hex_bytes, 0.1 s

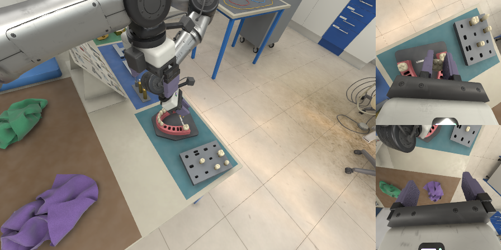R -43 276 318, 9 99 7, 80 -3 -60, 94. L 58 535 449, 70 72 -3, -3 0 -100, 24. Base. Camera 676, 11 82 57, 99 -13 0

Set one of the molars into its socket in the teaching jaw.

8008008008008008000007BB70B7CF91580E6E7FEC800800800
